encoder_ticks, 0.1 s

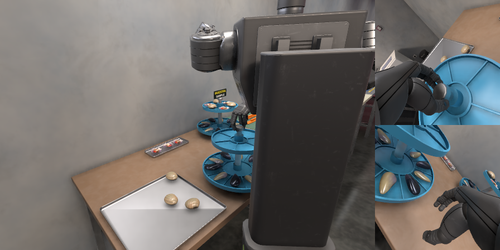R joints 70 55 -118 121 -148 26 -150, 352 -119 132, 0 0 -100, 43 90 0, 49, tips 13 9 104, 20 70 105, 5 70 105, -8 34 55, -18 33 50. L joints 103 5 -127 124 114 -74 -134, 244 79 244, -2 -3 -100, 56 -83 1, 27, tips 13 -20 104, 20 -60 106, 5 -59 106, -8 -34 48, -18 -34 44. Torso joints 908. Base. Camera -565 217 566, 93 9 -35, 8 -100 -5
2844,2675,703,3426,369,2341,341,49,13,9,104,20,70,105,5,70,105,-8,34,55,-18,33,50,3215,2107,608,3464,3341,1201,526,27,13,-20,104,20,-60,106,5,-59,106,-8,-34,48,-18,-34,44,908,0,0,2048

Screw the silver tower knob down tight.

2844,2674,702,3423,370,2339,341,49,13,9,104,20,70,105,5,70,105,-8,34,55,-18,33,50,3243,2003,598,3532,3191,1144,370,11,13,-37,99,18,-48,102,5,-50,102,-8,-34,48,-18,-34,43,909,0,0,2048
